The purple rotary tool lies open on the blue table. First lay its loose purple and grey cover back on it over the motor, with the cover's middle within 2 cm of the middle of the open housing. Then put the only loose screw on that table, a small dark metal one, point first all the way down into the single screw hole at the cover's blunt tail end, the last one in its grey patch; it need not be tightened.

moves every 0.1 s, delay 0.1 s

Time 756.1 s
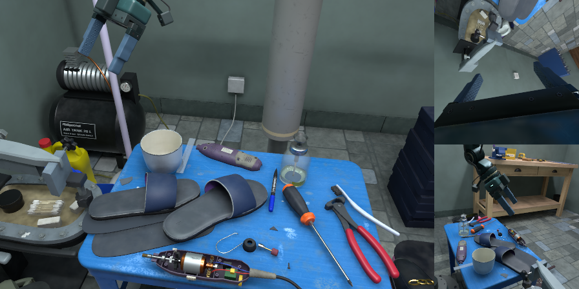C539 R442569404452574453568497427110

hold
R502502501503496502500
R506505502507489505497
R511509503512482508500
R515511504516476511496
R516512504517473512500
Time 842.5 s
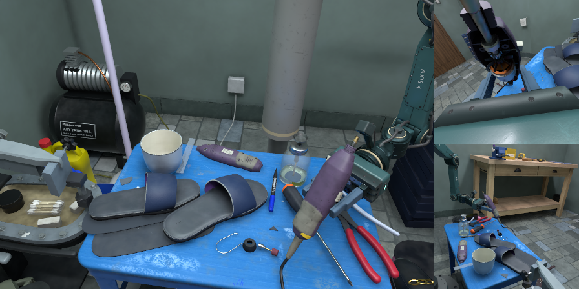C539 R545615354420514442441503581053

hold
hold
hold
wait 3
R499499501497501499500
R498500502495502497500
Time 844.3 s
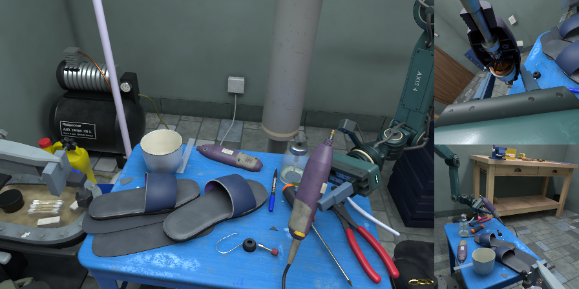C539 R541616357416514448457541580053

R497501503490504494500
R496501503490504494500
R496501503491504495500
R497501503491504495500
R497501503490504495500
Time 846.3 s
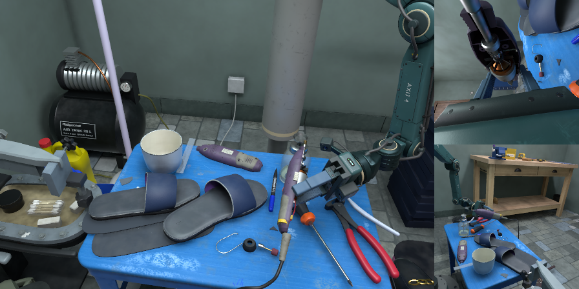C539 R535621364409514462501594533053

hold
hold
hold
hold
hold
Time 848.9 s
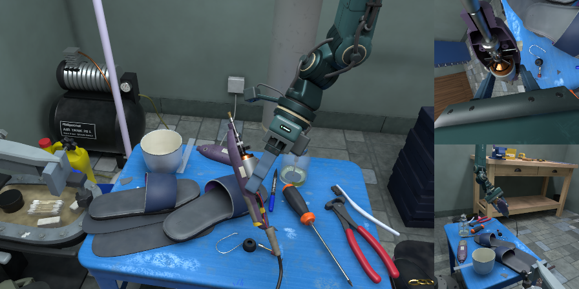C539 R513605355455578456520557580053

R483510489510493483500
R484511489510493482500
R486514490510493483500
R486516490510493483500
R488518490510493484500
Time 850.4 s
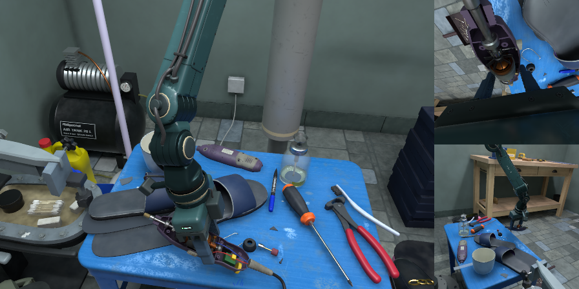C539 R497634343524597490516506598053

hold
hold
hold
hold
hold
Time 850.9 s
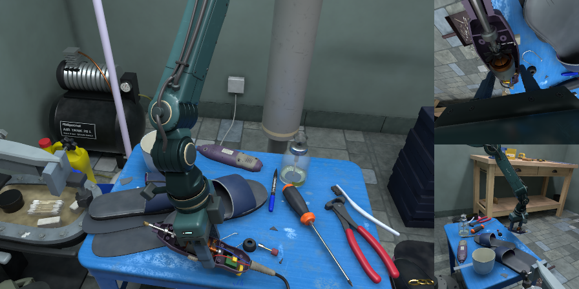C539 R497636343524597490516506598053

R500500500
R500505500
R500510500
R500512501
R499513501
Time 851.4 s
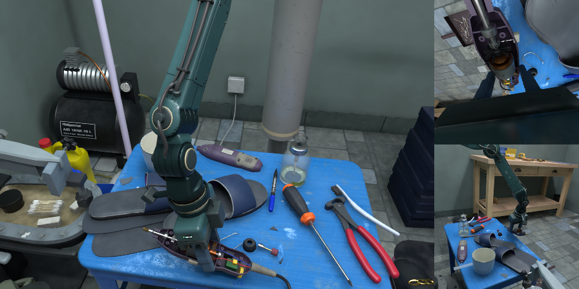C539 R497639343524597490516506598053

R499513500
R500513500
R500511500
R500508500
R500505499
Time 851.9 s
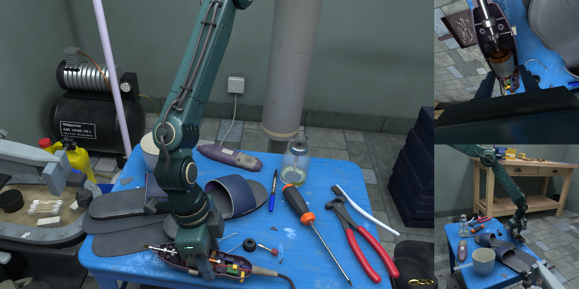C539 R497646344524597490516506598053

R500504500
hold
R499500500
hold
hold
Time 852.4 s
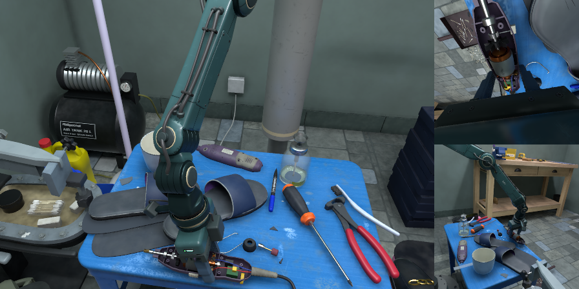C539 R497648344524596490517506598053

R500499500
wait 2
R500500500
R500502500500500500510
hold
R500501500500500500507
hold
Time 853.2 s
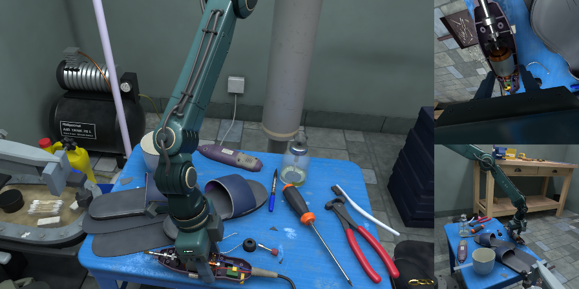C539 R497648343525596490517506598053

hold
hold
hold
hold
R500500500500500500513
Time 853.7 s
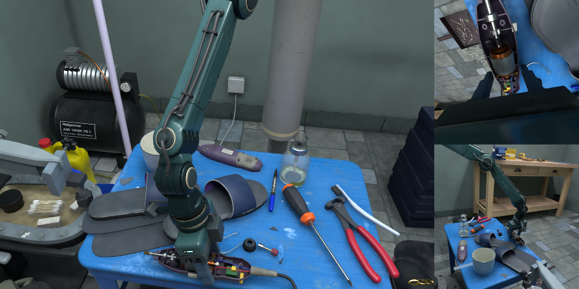C539 R497648343525596490517506598060

R500497500
R502494500499500500515
R504492501498501501500
R507492502497502501500
R508490502496502501500
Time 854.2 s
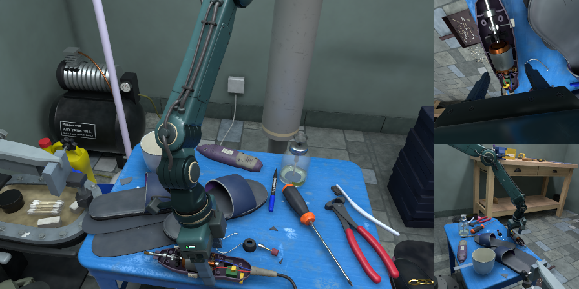C539 R498646344524596488518508598075

R508490502496502501504
R507491501496502501500
R506493501497502501500
R503496501
hold
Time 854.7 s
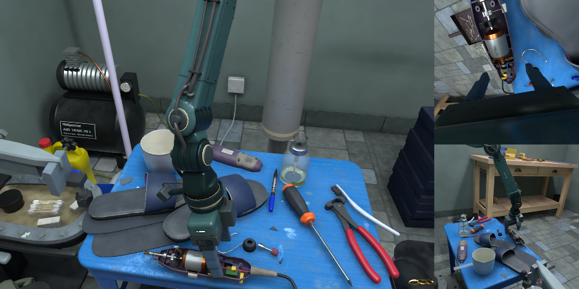C539 R502641344521596480521515597079

hold
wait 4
R500489504498501503500
R501478510496501506500
R501470515495502508500
R502469518495502509500
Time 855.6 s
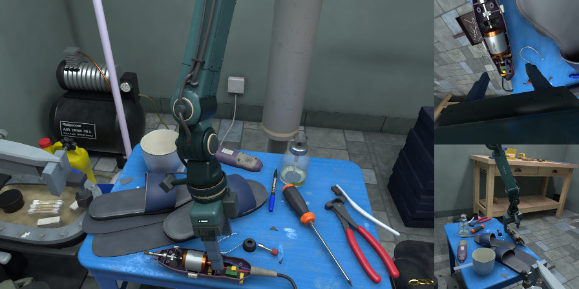C539 R502636346517596477521519596079

R503471527496503509500
R504477537497504508500
R504485546498506506500
R504492552500507505500
R504497554501506504500
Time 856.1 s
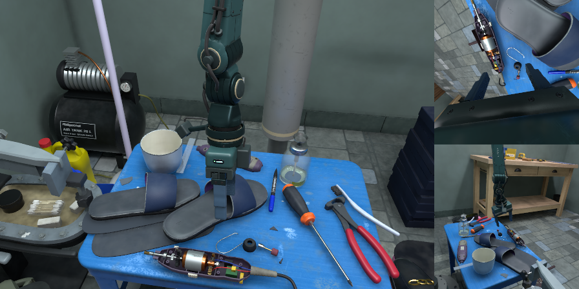C539 R504623363500595470524530592079

R504498554501506503500
R505499556502507502500
R506500556503507501500
R507501556505506499500
R507503555507505498500
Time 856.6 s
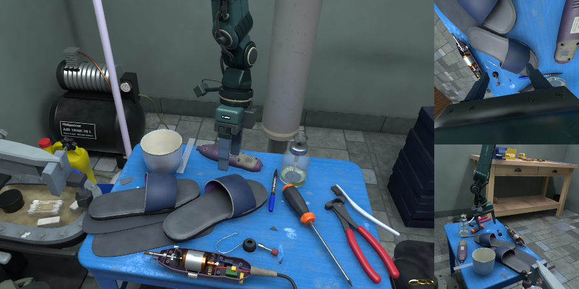C539 R507621394492596473534529590079

R508506556509505497500
R507509553509505497500
R506517544507504498500
R505526530505503498500
R503528518
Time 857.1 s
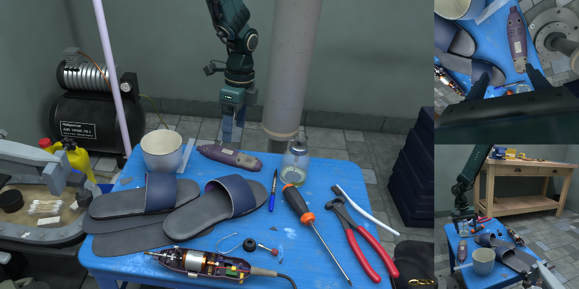C539 R511626421494599487543515589079

R501524510
R500514504
R500505501
hold
hold
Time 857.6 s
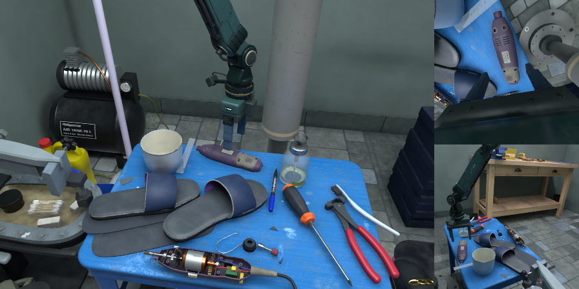C539 R511636427495599489545512589079

hold
R500509500500500500496
R500519500
R500525500
R500526500
R500522500500499500496
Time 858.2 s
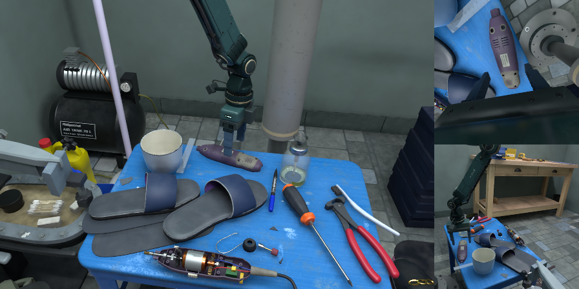C539 R511642427495599489545512589075

R500517500
R500510500500500500496
R500505500
R500501500500500500496
hold
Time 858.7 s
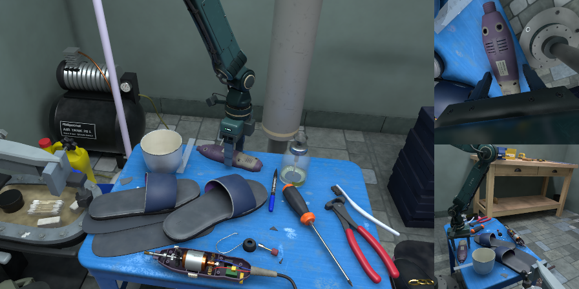C539 R511651427495599489544512589067

R500500500500500500496
hold
R500500500500500500496
hold
R500500500500500500496
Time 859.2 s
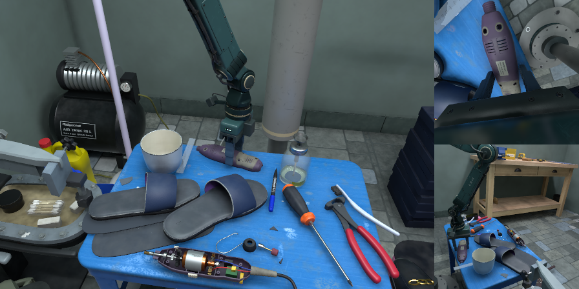C539 R512651427495599489544512589055

hold
R500500500500500500496
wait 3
R500488499
R500475498
R499466497
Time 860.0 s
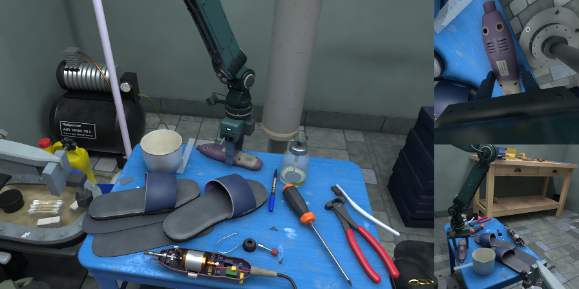C539 R512649427495599489544512589052

R499462495
R498460489499499500500
R497462482498498501500
R495470471496496501500
R492479460494494501500
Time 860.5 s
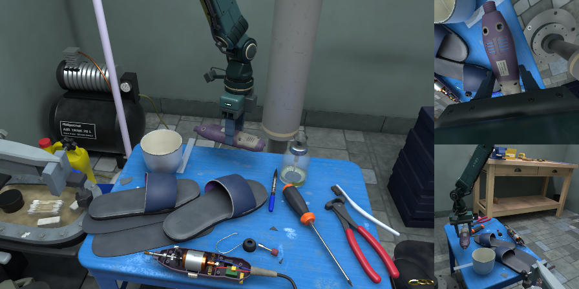C539 R511628422495599487543514589052

R491488452492493501500
R491495450492492501500
R491498448492492502500
R490498449492493502500
R490499450493493502500
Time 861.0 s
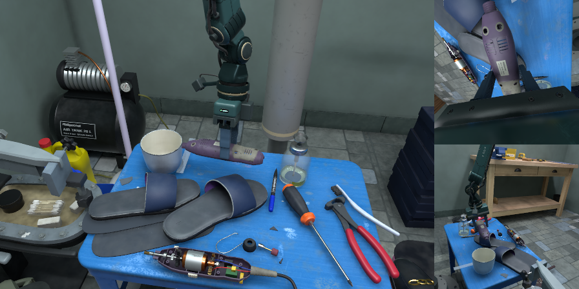C539 R506622397495596474530527592052

R490500450494494502500
R492502453497495501500
R492504456500496501500
R492506459503498500500
R492508460505499499500
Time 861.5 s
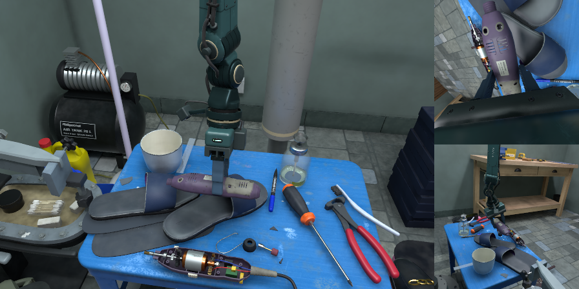C539 R501623370495594466520534592052

R493510462506500499500
R493511464507500499500
R494514470507500499500
R495517476506500499500
R498517484504500499500
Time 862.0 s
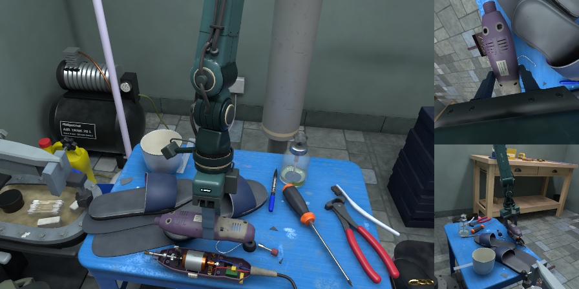C539 R496630349498598479520521596052

R498515490503500499500
R499509495
hold
hold
hold
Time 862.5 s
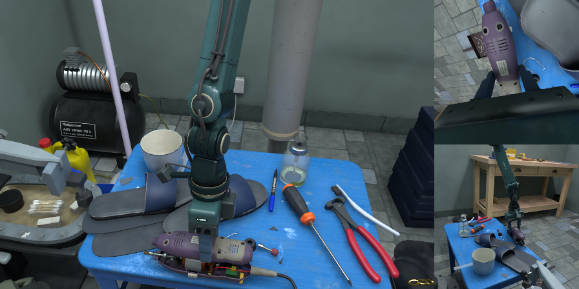C539 R496635345499599483520517597052

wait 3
R499508499502500500500
R499515497504500500500
R500517498504500499500
R500514498
R500511499
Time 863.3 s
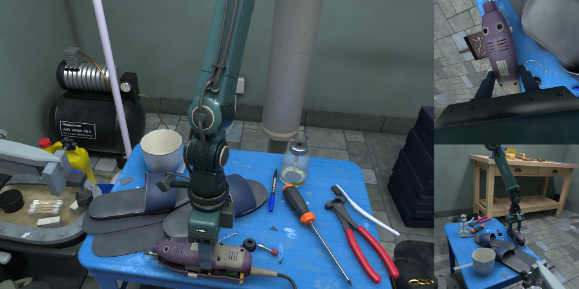C539 R495641345500599487520512597052

R500508500
R500504500
hold
hold
hold
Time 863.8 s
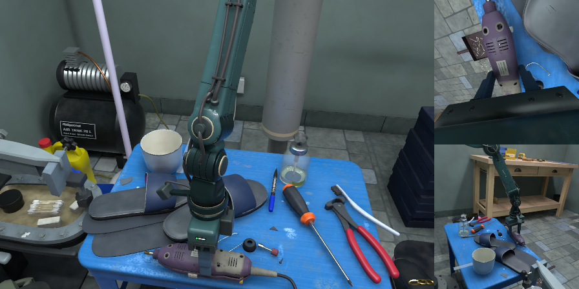C539 R495644344500599487520513597052

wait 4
R499501500
hold
R500501500
hold
hold
hold
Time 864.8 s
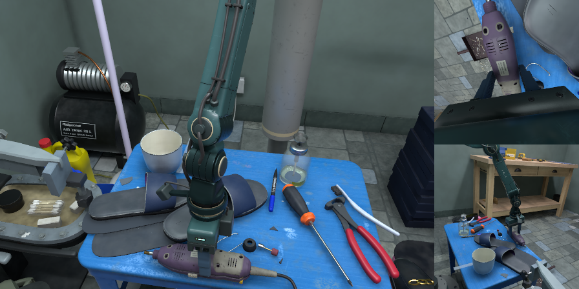C539 R495644344500599487520513597052

R500500500
R500500500501500500500
hold
hold
R500501500
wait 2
R500501500500500500510
R500501500500500500506
hold
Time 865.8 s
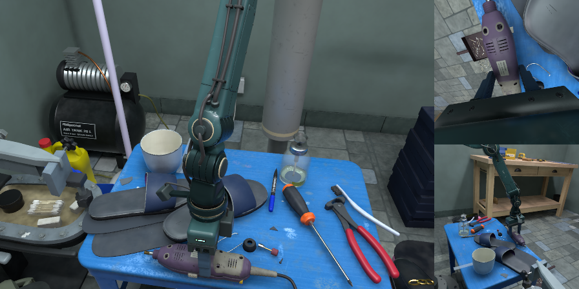C539 R495644344500599488520512597052

hold
hold
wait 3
R500499500500500500516
R500498500
R501497500499500499517
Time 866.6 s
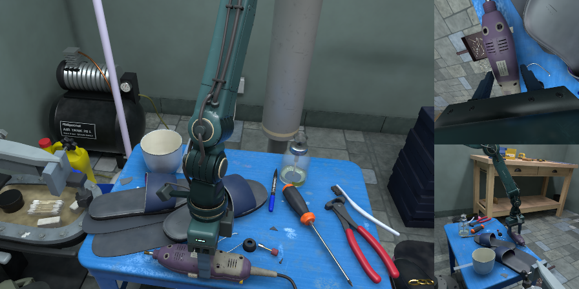C539 R495644344500599488520512597058

R504496500499500496500
R506496500498500494506
R508496500497499493500
R509496501497499492500
R509496501497499491500
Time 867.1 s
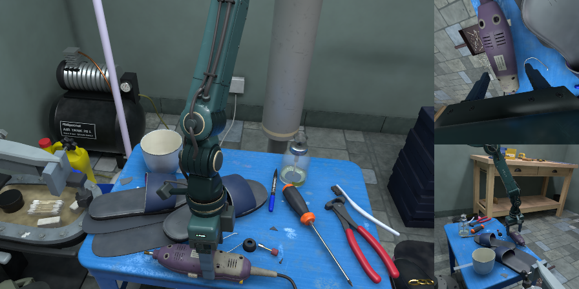C539 R498642344509598484520514597076

R509497501497499491500
R507498501498500494500
R505498500499500496500
R503498500
hold
